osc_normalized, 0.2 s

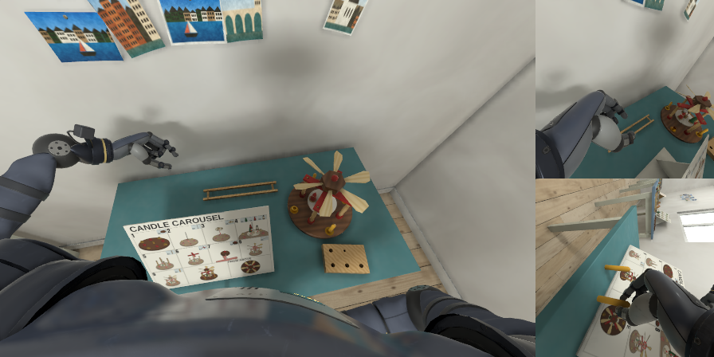R 138 80 81, 68 18 -71, -26 97 0, 3, tips 15 33 125, 16 58 126, 7 44 69, -10 41 61, -22 40 55. L 420 342 362, -2 -70 -71, -100 1 1, 15, tips 15 -26 124, 15 -68 125, 6 -43 74, -10 -40 66, -21 -39 60. Base. Camera 118 11 817, 52 8 -85, 15 -99 0

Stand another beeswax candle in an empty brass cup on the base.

[-0.001, -0.001, 0.017, 0.000, 0.000, 0.000, 1.00, 0.000, 0.000, 0.000, 0.000, 0.000, 0.000, 0.000, 0.000, 0.000, 0.000, 0.000, 0.000, 0.000, 0.000, 0.000, 0.000, 0.000, 0.000, 0.000, 0.000, 0.000, 0.69, 0.000, 0.000, 0.000, 0.000, 0.000, 0.000, 0.000, 0.000, 0.000, 0.000, 0.000, 0.000, 0.000, 0.000, 0.000, 0.000, 0.000, 0.000]
